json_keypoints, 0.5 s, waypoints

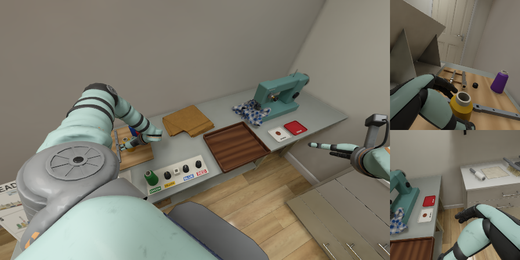R 470 -168 339, 45 59 -67, 49 -79 -36, 81, tips 13 -10 103, 18 89 104, 3 90 105. L 237 609 93, 9 83 -54, 99 -10 0, 57, tips 13 -4 105, 18 -75 106, 3 -72 105. Base. Head 32 47. Camera 83 43 683, 55 36 -76, 53 -85 -2
{"right": {"points": [416.1, -238.1, 420.2, 445.2, -127.8, 357.7, 494.8, -207.3, 321.2], "thumb": [12.6, -10.3, 103.3], "index": [17.8, 89.0, 104.3], "middle": [3.4, 89.6, 105.3]}, "left": {"points": [226.2, 508.5, 157.8, 275.0, 604.8, 92.6, 198.0, 612.5, 92.4], "thumb": [13.1, -3.8, 104.8], "index": [17.8, -75.4, 105.7], "middle": [3.1, -72.2, 105.2]}, "base": [0.0, 0.0, 0.000], "head": [0.558, 0.819]}

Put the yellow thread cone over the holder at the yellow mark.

{"right": {"points": [416.0, -238.4, 420.3, 445.0, -128.1, 357.7, 494.6, -207.7, 321.3]}, "left": {"points": [226.2, 510.8, 153.2, 269.3, 607.5, 87.9, 204.6, 614.2, 87.6], "thumb": [13.1, -10.0, 104.8], "index": [17.8, -69.9, 105.7], "middle": [3.1, -62.9, 105.3]}, "base": [0.1, -0.1, 0.000]}
